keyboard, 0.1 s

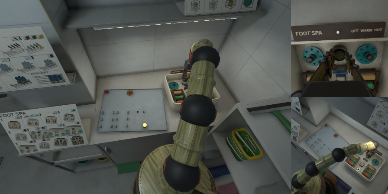R 343 827 800, 0 100 0, 99 0 15, 32. Base. Camera 1738, 0 81 59, 100 0 0

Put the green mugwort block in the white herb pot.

> z10
